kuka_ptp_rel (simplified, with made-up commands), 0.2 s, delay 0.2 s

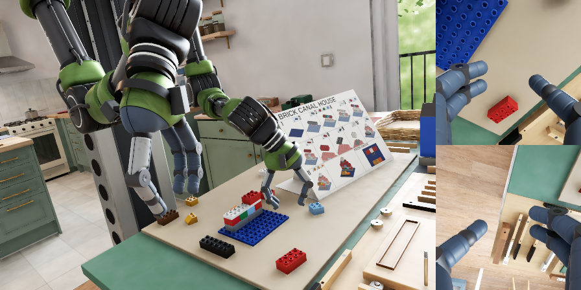R joints 4 21 96 -37 -97 -124, 600 -320 316, 0 0 -100, -33 94 0, 45, tips 0 -32 145, 12 30 146, -12 31 146. L joints -27 4 83 -36 -68 -113, 502 71 107, 0 0 -100, 85 52 0, 45, tips 0 32 146, 12 -30 146, -12 -31 147. Torso joints 813. Base. Camera 921 -531 467, -70 67 -25, 71 68 -17

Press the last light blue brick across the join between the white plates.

L: PTP_REL {A1 5.57, A2 -0.55, A3 -0.33, A4 -0.55, A5 0.29, A6 2.07}
L: GRIP(45.1)
